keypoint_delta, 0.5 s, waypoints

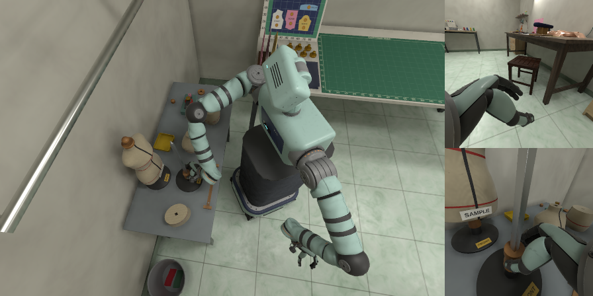R -211 1046 396, -58 80 -17, -29 -1 96, 31, tips 14 16 104, 18 59 105, 3 59 105. L 363 1140 -32, -11 68 -72, -99 0 15, 40, tips 13 -13 105, 18 -66 105, 4 -66 106. Base. Camera 1134, -2 89 46, 100 2 0

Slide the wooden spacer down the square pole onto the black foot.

R500501500514499453485499548t499461492i499547487m500544491 L500500500495500501504500499t500501500m500500500 B500500500
